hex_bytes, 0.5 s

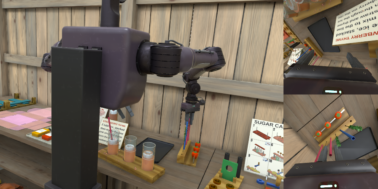R 305 388 1217, 1 100 0, -84 0 -55, 22. L -59 385 1263, 57 82 -7, -47 39 79, 110. Base. Camera 570, 1 19 98, 100 -7 0

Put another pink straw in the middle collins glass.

80080F859800800800EBE800800800800800800003800800800
